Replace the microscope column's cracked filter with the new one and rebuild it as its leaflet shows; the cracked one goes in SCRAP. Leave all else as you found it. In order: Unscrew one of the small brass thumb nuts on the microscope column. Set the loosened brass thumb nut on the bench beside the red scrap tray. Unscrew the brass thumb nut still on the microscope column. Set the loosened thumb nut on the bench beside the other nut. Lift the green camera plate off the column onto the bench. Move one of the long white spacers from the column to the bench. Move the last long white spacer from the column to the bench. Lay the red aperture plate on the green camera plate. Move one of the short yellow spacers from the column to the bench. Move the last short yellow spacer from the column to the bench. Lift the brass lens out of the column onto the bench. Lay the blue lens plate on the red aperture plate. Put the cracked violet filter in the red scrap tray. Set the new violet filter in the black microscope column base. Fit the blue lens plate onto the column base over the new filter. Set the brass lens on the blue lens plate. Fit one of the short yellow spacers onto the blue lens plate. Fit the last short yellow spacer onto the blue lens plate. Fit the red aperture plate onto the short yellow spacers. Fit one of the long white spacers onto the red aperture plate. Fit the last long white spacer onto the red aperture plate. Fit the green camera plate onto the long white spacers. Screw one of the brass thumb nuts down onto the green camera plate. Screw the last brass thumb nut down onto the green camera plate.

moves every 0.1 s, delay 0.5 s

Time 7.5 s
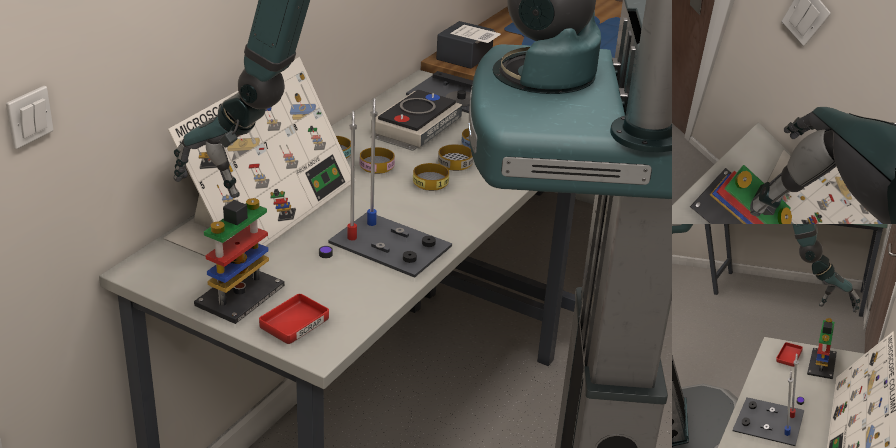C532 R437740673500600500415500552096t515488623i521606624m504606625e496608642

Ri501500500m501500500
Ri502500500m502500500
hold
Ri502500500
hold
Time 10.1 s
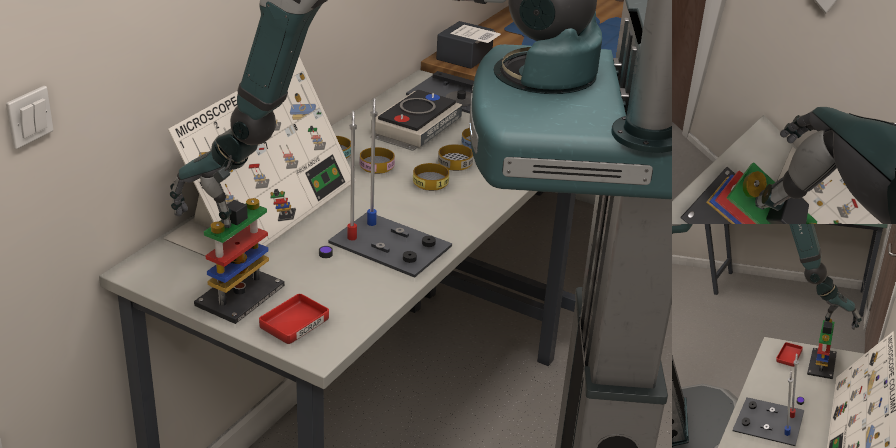C532 R434759676500600500415500552084t510495623i523593625m507594625e493628644

R506501488t522497502
R512502491t516492500
R514500498t506490499
R513499504500502500500t495495500
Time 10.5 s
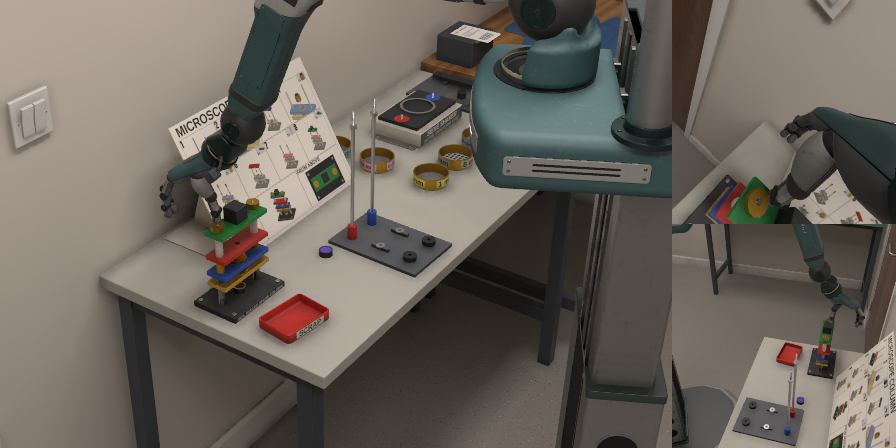C532 R429758674500600500413500549072t502506623i523593625m507594625e492628642

R511500506499502500500t491497500
R507500509500503500500t491499500
R504499512t490501500
R499499513500502500500t491503500
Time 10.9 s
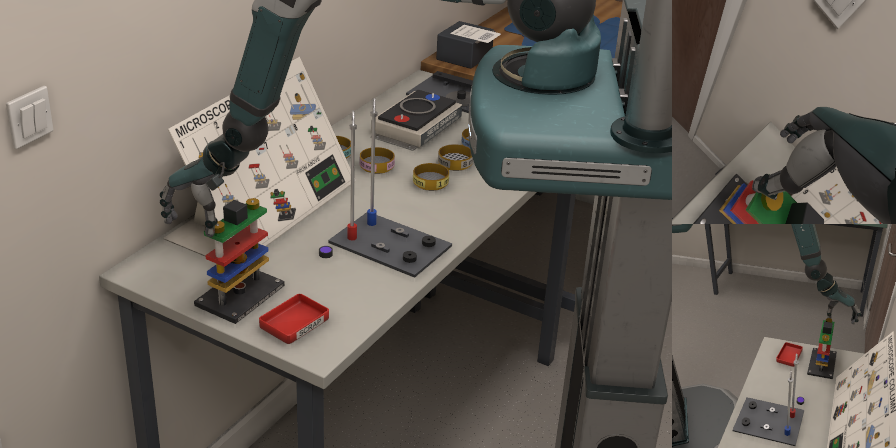C532 R433759670500600500413500549077t525502624i523593625m507594625e492626641

R494499512t492505500
R490499508t496506500
R489500503500499500500t499505501
R489500498t502504501
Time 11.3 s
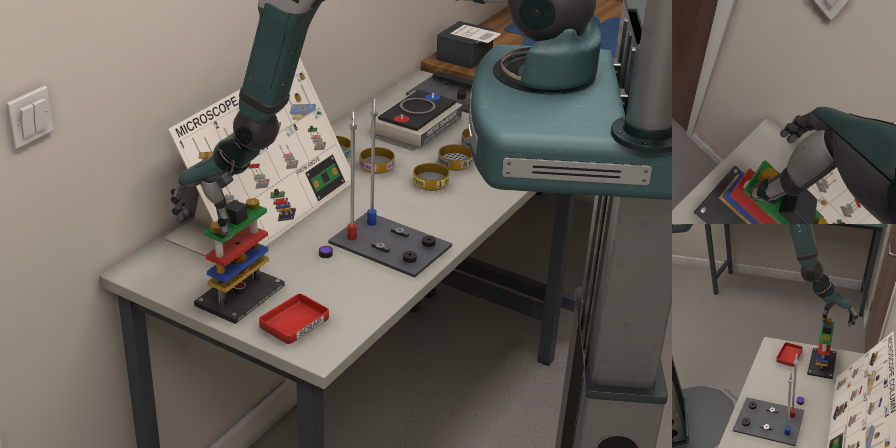C532 R436759673500600500414500551082t519496624i523593625m507594625e493626643

R490500495500498500500t504503501
R492499491500498500500t507502501
R495500488500498500500t510501501
R501500488500499500500t514498501
